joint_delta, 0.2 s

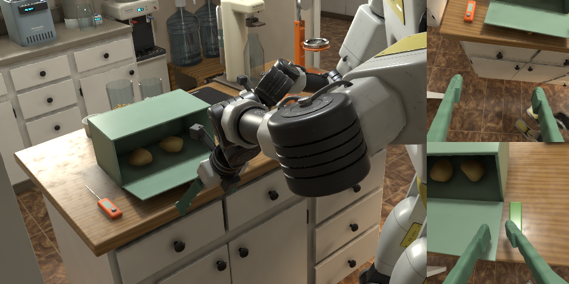R joints 28 15 -37 116 -38 -113 105, 481 -203 105, 52 -35 -78, -56 -83 -1, 28. L joints 95 52 -105 119 -39 -19 -83, 503 188 149, 38 -43 -82, -75 -66 0, 124. Torso joints 583. Camera 301 1103 783, 17 -87 -47, -99 -14 -9

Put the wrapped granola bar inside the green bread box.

R499529485499498507540482 L501498500501499498502500
